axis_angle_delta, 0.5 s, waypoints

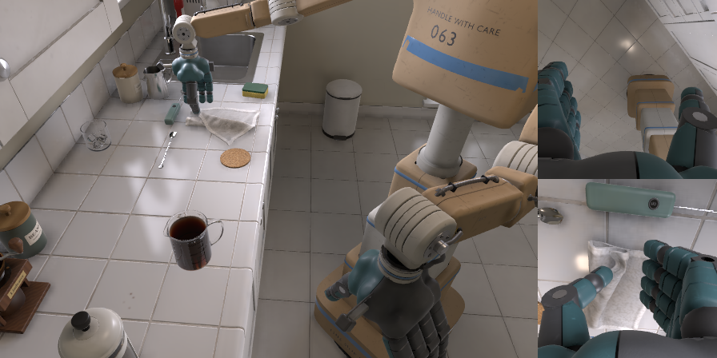R 394 -755 65, -1 1 -100, -64 -77 0, 43, tips 0 -36 180, 43 33 183, 14 33 183, -14 33 183, -43 33 183. L 653 241 181, 0 0 -100, 0 -100 0, 156, tips 0 97 180, 43 -93 183, 14 -93 183, -14 -93 183, -43 -93 183. Camera 999 372 817, -48 -57 -67, -76 65 0

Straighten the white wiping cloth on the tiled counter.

right position: 0.1 7.5 1.9; rotation: -0.47 0.26 -0.84 2.3; gripper: 4.4; thumb: 0.0 -0.2 0.0; index: 0.0 0.0 0.0; middle: 0.0 0.1 0.0; ring: 0.0 0.1 0.0; little: 0.0 0.0 0.0
left position: -0.1 0.0 0.1; rotation: -0.48 -0.87 0.15 0.1
